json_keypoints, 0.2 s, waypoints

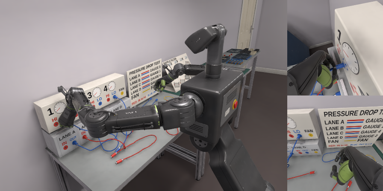R 485 -191 187, 12 57 -81, 94 -33 -10, 4, tips 18 33 106, 18 61 108, 6 43 74, -10 40 67, -21 39 60. L 650 391 173, 47 -37 -80, 1 -91 42, 0, tips 16 -38 105, 19 -54 108, 6 -45 62, -10 -43 56, -22 -42 51. Base. Camera -298 785 738, 62 -66 -42, -75 -66 -6
{"right": {"points": [470.8, -260.2, 284.6, 473.7, -187.2, 188.6, 496.4, -195.3, 186.2], "thumb": [17.6, 33.1, 106.1], "index": [18.3, 61.4, 108.0], "middle": [6.5, 43.3, 74.1], "ring": [-10.1, 40.3, 66.5], "little": [-21.5, 38.7, 60.0]}, "left": {"points": [594.2, 435.0, 269.2, 650.3, 381.6, 177.0, 650.1, 399.7, 168.6], "thumb": [15.8, -38.2, 105.2], "index": [18.8, -54.1, 107.9], "middle": [6.2, -45.2, 62.3], "ring": [-10.0, -42.9, 55.9], "little": [-21.9, -42.3, 50.8]}, "base": [0.0, 0.0, 0.000]}

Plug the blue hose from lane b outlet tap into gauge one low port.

{"right": {"points": [471.7, -260.4, 284.1, 474.5, -187.5, 188.1, 497.2, -195.5, 185.7], "thumb": [17.7, 33.2, 106.6], "index": [18.3, 61.3, 108.1], "middle": [6.4, 43.0, 73.7], "ring": [-10.2, 40.7, 66.1], "little": [-21.2, 38.7, 60.0]}, "left": {"points": [602.8, 432.6, 271.8, 659.4, 378.8, 180.2, 659.4, 396.9, 171.7], "thumb": [18.9, -49.4, 99.8], "index": [21.2, -40.8, 100.3], "middle": [6.1, -44.9, 62.6], "ring": [-10.4, -43.3, 55.6], "little": [-21.4, -41.8, 51.2]}}
